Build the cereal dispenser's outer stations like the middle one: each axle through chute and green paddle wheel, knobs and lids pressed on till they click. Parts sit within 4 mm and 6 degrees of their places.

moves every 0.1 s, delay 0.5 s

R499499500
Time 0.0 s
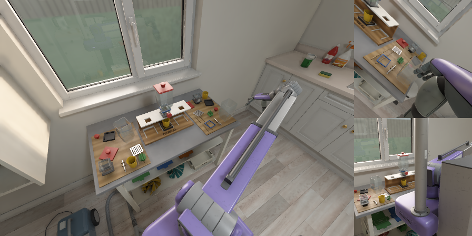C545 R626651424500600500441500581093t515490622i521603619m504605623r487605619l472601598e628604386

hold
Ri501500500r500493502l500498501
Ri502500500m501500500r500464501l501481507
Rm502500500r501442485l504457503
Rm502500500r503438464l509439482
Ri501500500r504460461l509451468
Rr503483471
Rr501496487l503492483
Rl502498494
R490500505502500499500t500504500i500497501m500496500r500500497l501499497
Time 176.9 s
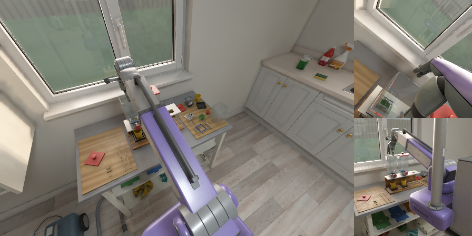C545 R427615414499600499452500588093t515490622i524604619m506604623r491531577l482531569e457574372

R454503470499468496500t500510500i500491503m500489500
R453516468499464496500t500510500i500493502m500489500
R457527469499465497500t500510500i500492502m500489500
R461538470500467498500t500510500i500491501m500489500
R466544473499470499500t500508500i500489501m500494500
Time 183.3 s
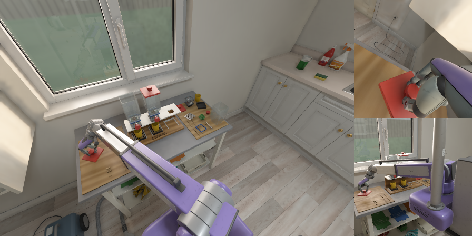C545 R370691368505600500403505475021t515526622i524562623m506561623r492528566l483531558e413636363

R519444513502527500500
R519445515502528501500
R521447517503529502500
R523447519503529503500
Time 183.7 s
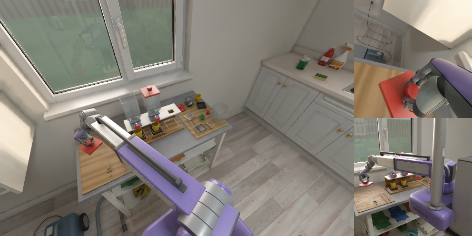C545 R374671370511599500401511503020t516526622i524562623m506561623r492528564l483531556e416621358

R525449521503530504500
R527451523502531505500
R529453524502531505500
R532455526503531506500
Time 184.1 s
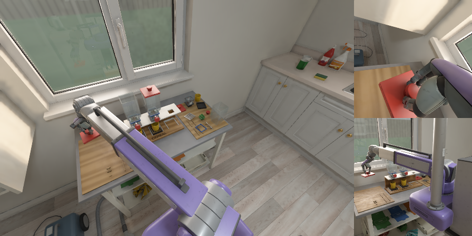C545 R382647376510599498411510544020t516526622i524562623m506561623r492529564l483531556e423598353

R535458527503531506500
R537462527503532506500
R540465528502533506500
R543469529502533505500
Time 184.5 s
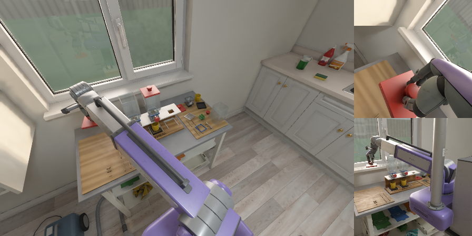C545 R392628385503600498436503576020t516526622i524562623m506561623r492529564l483531556e430584351

R546474530502534505500
R548478530501535503500
R548487529499535501500
R546496527497535499500
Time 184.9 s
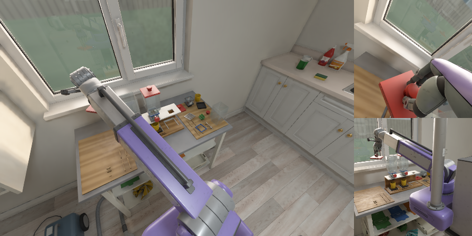C545 R400612396495600502473496596020t516526622i524562623m506561623r492529564l483531556e432572353

R536507522495530496500
R525516515493524494500t500515496
R512522508494514495500
R505523503497506497500
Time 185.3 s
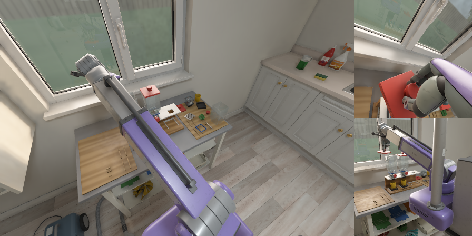C545 R418604407491599507519495598020t516526622i524562623m506561623r492529564l483531556e437566360

R502515500
Rt499510497i499496499m500494498
R501500500
hold
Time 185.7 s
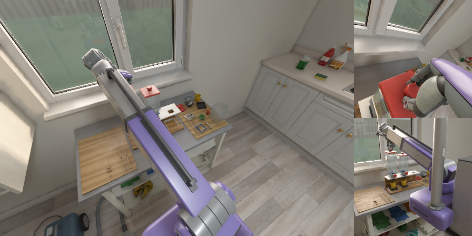C545 R428607413497600502549500587020t515526622i524562623m506561623r492529564l483531556e436566368

Rt500511497
R501500500499500499500
R500502501498501498500
R499504501498501497500
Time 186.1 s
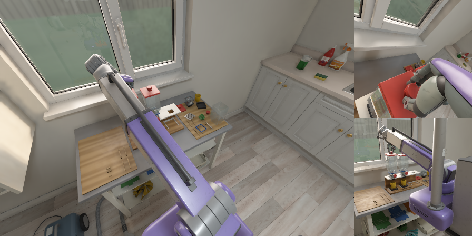C545 R429613414499600501551500586020t515526622i524562623m506561623r492529564l483531556e434571370

R499505501499501497500
R500505500499501498500
R501505500
R501505500t501511497
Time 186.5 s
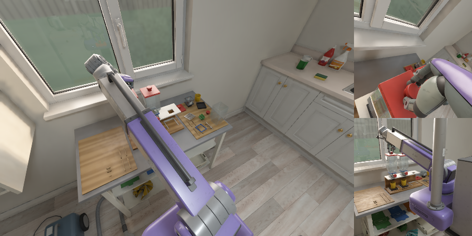C545 R429613414500600500551500586021t514526622i524562622m507561623r492529564l483531556e433571371

R502505500
R502505499
R502505499
R501505499
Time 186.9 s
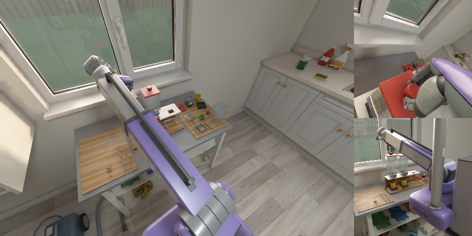C545 R428615414503600498553500585021t514526622i524562622m507561623r492529564l483531556e432573372

R501508500t501513497i499495499m499493497
R501510500t502515496i499494499m499492497
R501512500
Ri499493499
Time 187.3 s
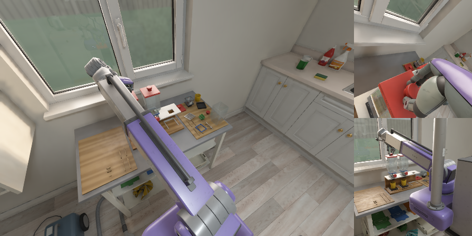C545 R428617414503600498553500585021t515526622i524562623m507561623r492529564l483531556e432575372

R501512500
hold
hold
R501506501t501508498i499497499m500496498
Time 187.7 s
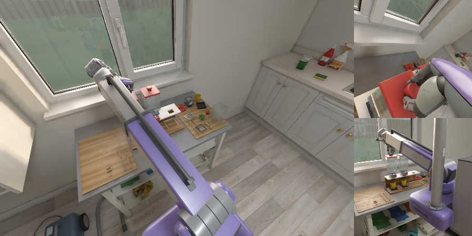C545 R429621416502600498552500585021t515526621i524562623m506561623r492529564l483531556e432579373

R501501501500500500500t500501500i500501500m500501500r500500501
R501500500t500499500r500500501
R502500500501500499500i500501500m500501500r500500499
Rt500499500i500501500m500501500r500500499
R501500500500500500500t500498500i500501500m500502500
R501500499500500500500t500495500i500505500m500506500r500500501
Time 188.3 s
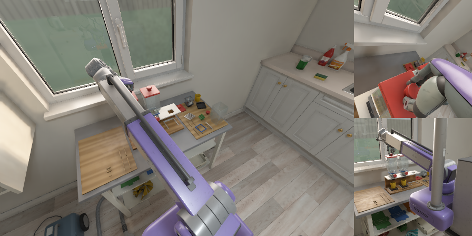C545 R428621416502600498552501585021t515526621i524562623m506560622r492529564l483531556e432578374

R501498499t500490500i500511500m500513500r499500503l499501504
R501492500t500485501i500516500m500515501r499501510l499500506
R501484500t500489501i500512500l500500510
R502475500t500497501i500505500m500504500r500501507l500501507
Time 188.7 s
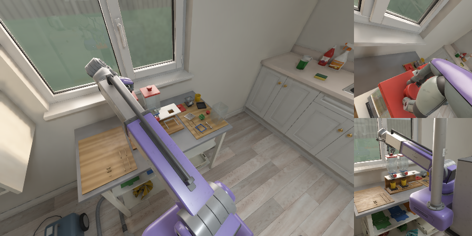C545 R428617414503600498552500585024t515525621i524564623m506562623r493529564l483531557e432575372

R502471500t500503500r500502505l500501506
R502473500t500505500i500499500r500501503l500500504
R501480500t500504500l500500504
R501489500t500503500l500500502
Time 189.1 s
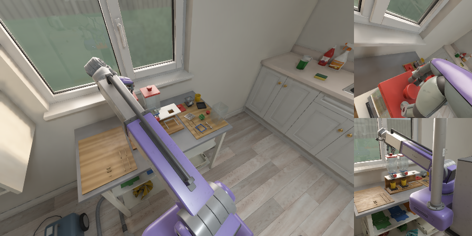C545 R428616414503600498552500585048t515513622i524576623m506576623r492529571l482532561e432574372

Rl500501502
hold
hold
B500497500
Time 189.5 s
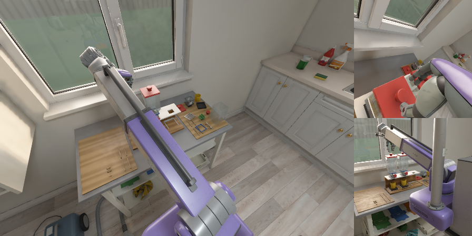C545 R428606414503600498552500585049t515515622i524579623m506578623r492531577l482532569e431566372

B500489500
B501477500
B502465500
B502454500
R502499500 B502445500
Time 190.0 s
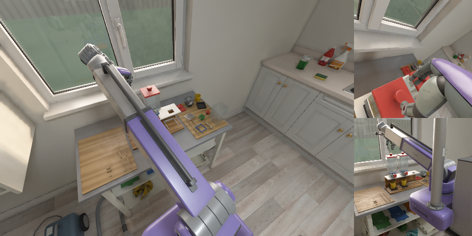C545 R428604414503600498552500585047t515517622i524578623m506578623r492531578l482532570e431563372

B502440500
B503435499
B503432499
B503433500
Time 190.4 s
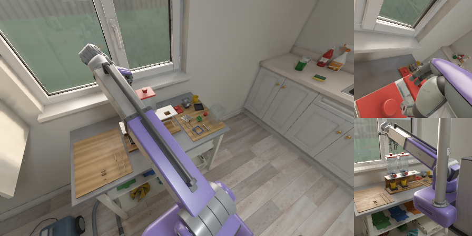C546 R434607416503600498553500585046t515517622i524578623m506578623r492531578l482532570e436567373

B503437500
B502442500
B502450500
B502459500
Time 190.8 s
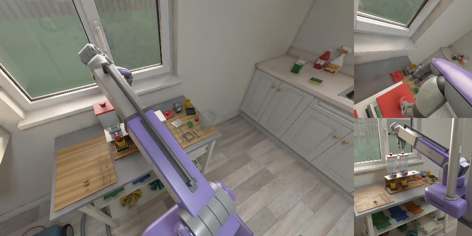C544 R434604421503600499552500585046t515517622i524578623m506578623r492531578l482532570e435563377

B501469500
B500481500
hold
hold
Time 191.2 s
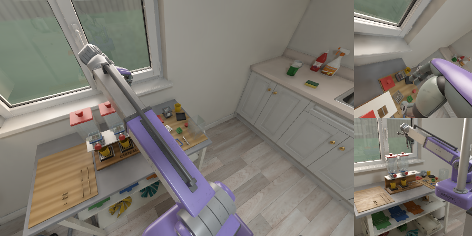C545 R426608419503600498551500586046t515517622i524578623m506578623r492531578l482532570e427567375

hold
hold
hold
R508516502497492500500t500497500i500503500m500504500
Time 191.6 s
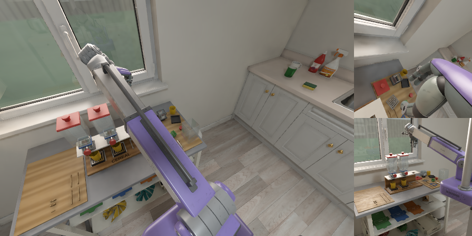C545 R426604417502600498553500585046t515517622i524578623m506578623r492531578l482532570e428564375

R514533504494483500500t500494500i500506500m500507500
R520548506492477500500t500490500i500509500m500510500
R522552507492475500500t500489500i500511499m500511500
R524555507493475501500t500488500i500511499m500511500
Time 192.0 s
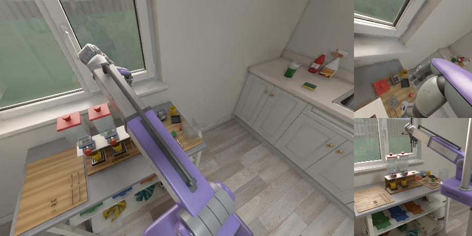C545 R426604418503600498553500585046t515517622i524578623m506578623r492531578l482532570e429564375

R524556507494475502500t500489500i500510498m500511500
R524556507494476502500m500507500
R523556507495476502500
R523556507496477503500
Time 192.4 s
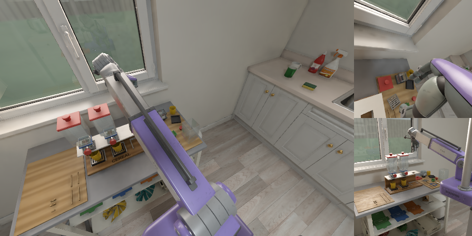C545 R431618419504600491533507594061t515510622i524586623m506586623r492531578l482532570e436572377

R523556506498478504500
R522556506499479504500
R522556506500479505500
R521556506502480505500
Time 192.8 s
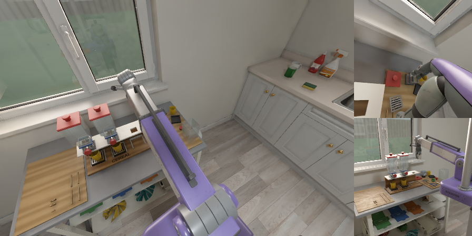C545 R439640422507598484500516599085t515498622i524597621m506597623r492531578l482532570e451589381

R522557505504480506500
R521556505505482506500
R522556505507483506500
R522555505508485505500
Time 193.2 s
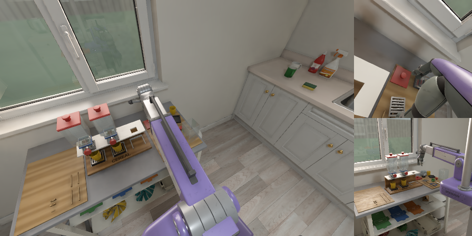C545 R447662424507598483470519593086t515497622i524597621m506598623r492531578l482532570e465607385

R521554504509487504500
R516545502507491503500
R509534501505495501500
R504518500
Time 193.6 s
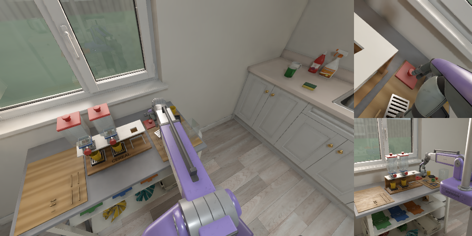C545 R455685427503599489445511583086t515497622i524597621m506598623r492531578l482532570e478627387

hold
hold
R500499499
hold
